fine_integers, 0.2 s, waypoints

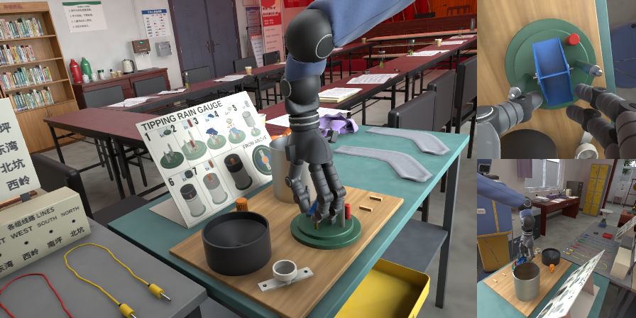R 647 187 82, -7 -1 -100, -98 -20 8, 37, tips 0 -30 177, 15 33 179, -15 24 177. Camera 62 497 456, 90 -25 -35, -30 -94 -12
64688,18692,8194,23934,-19430,-754,3668,0,-3048,17677,1517,3302,17876,-1517,2439,17683

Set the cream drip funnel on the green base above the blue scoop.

64763,18673,8294,23930,-19432,-757,4189,0,-3303,17668,1517,3266,17773,-1517,3089,17767
